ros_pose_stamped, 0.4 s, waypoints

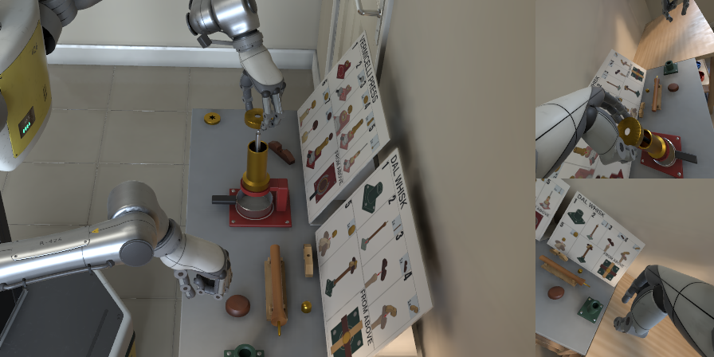R 604 -420 270, 0 0 -100, 99 16 0, 17, tips 15 28 134, 17 74 135, 6 47 80, -11 43 71. L 609 70 277, -1 1 -100, -77 64 1, 49, tips 13 -16 134, 26 -81 135, 7 -81 135, -11 -46 60. Camera 816 -1324 1397, -9 73 -68, 98 17 5
right_pose: {position: {x: 0.6036, y: -0.4196, z: 0.2698}, orientation: {x: 0.648, y: 0.762, z: 0.000, w: 0.002}}
right_gripper: {position: 0.0167}
right_thumb: {thumb_x: 0.0148, thumb_y: 0.0276, thumb_z: 0.1342}
right_index: {index_x: 0.0166, index_y: 0.0741, index_z: 0.1354}
right_middle: {middle_x: 0.0064, middle_y: 0.0469, middle_z: 0.0799}
right_ring: {ring_x: -0.0106, ring_y: 0.0433, ring_z: 0.0713}
left_pose: {position: {x: 0.6089, y: 0.0702, z: 0.2774}, orientation: {x: 0.423, y: -0.906, z: -0.006, w: 0.002}}
left_gripper: {position: 0.0485}
left_thumb: {thumb_x: 0.0129, thumb_y: -0.0159, thumb_z: 0.1340}
left_index: {index_x: 0.0262, index_y: -0.0806, index_z: 0.1353}
left_middle: {middle_x: 0.0071, middle_y: -0.0806, middle_z: 0.1352}
left_ring: {ring_x: -0.0108, ring_y: -0.0464, ring_z: 0.0600}

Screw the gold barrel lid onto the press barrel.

right_pose: {position: {x: 0.6025, y: -0.4189, z: 0.2710}, orientation: {x: 0.648, y: 0.762, z: 0.000, w: 0.002}}
right_gripper: {position: 0.0164}
right_thumb: {thumb_x: 0.0151, thumb_y: 0.0276, thumb_z: 0.1342}
right_index: {index_x: 0.0162, index_y: 0.0731, index_z: 0.1354}
right_middle: {middle_x: 0.0063, middle_y: 0.0471, middle_z: 0.0801}
right_ring: {ring_x: -0.0106, ring_y: 0.0433, ring_z: 0.0714}
left_pose: {position: {x: 0.6127, y: 0.0641, z: 0.2670}, orientation: {x: 0.424, y: -0.906, z: -0.001, w: -0.001}}
left_gripper: {position: 0.0336}
left_thumb: {thumb_x: 0.0149, thumb_y: -0.0389, thumb_z: 0.1300}
left_index: {index_x: 0.0246, index_y: -0.0699, index_z: 0.1333}
left_middle: {middle_x: 0.0067, middle_y: -0.0692, middle_z: 0.1321}
left_ring: {ring_x: -0.0107, ring_y: -0.0458, ring_z: 0.0602}
